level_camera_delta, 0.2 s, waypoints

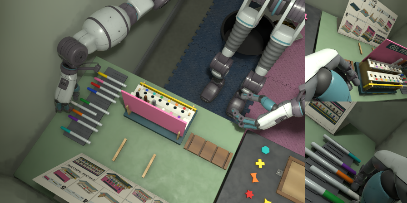R -344 1125 447, -6 100 2, -47 -1 -88, 23, tips 22 36 153, 30 79 155, 6 79 155. L 308 983 378, -65 47 60, 51 -31 80, 40, tips 21 -28 153, 30 -88 155, 6 -88 154. Camera 1147, -1 93 37, 100 1 0

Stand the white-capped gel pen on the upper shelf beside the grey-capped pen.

R500500500501500500499t500501500i499498500m500499500 L500500500500500500501t500501500i500500500m500500500
